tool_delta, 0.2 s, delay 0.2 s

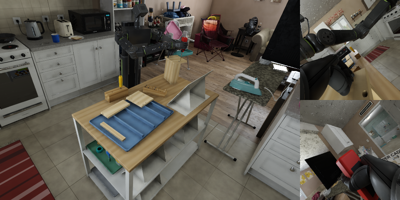R 366 443 1587, 79 4 62, 61 -20 -77, 3, tips 22 28 101, 15 48 97, 4 38 94, -11 41 97, -24 52 92. L 228 603 1636, -30 94 -19, 64 34 68, 0, tips 18 -37 68, 14 -43 105, 5 -36 62, -8 -34 56, -19 -33 51. Base. Camera 1646, 4 57 82, 100 -7 0

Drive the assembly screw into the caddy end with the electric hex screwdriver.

R497504500500500502497t495526490i502485493m503492494r503491495l502495499 L497503510498500500500t500500500i500500499m500500500r500500501l500500500 B500500500
